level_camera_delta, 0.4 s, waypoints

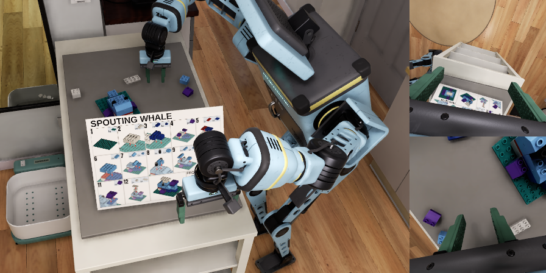R -116 1181 1351, 0 100 1, -99 0 -11, 43. L 60 915 594, 0 100 0, -95 0 -30, 110. Base. Camera 1296, 4 74 67, 100 -6 0

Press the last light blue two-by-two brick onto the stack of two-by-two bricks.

R603534601500546499500 L500500500 B500500500
